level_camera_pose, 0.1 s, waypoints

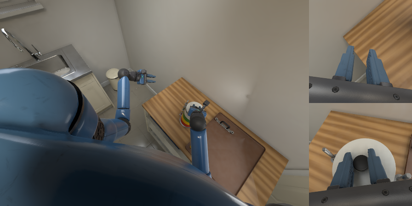R 280 654 346, 31 62 72, 92 0 -40, 29. L -8 615 564, 82 50 29, -3 53 -85, 26. Base. Camera 1754, 0 86 50, 100 0 0
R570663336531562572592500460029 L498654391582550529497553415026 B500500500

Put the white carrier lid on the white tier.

R570667336531562572592500460000
